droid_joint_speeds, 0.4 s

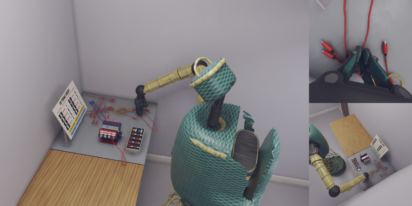R joints 81 75 66 92 86 56 -119, 628 -619 19, 1 1 -100, 68 74 1, 9. Torso joints 811. Base. Camera 56 934 1534, 21 -73 -65, -94 -34 8

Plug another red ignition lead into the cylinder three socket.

[0.20, 0.17, 0.03, 0.28, -0.06, 0.23, 0.10, 1.00, 0.000, 0.000, 0.000, 0.000]
